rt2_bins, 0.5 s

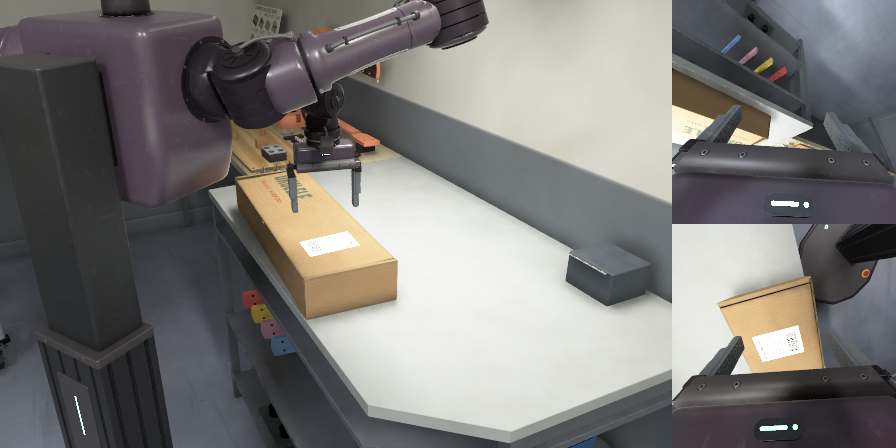R 321 -172 222, 0 0 -100, -69 72 0, 110. L 347 362 173, 47 0 -88, 0 100 0, 110. Base. Camera -602 -801 683, 76 50 -41, 54 -84 -2

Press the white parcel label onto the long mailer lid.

0 127 128 128 128 128 128 0 128 128 128 128 128 128 0 128 128 128
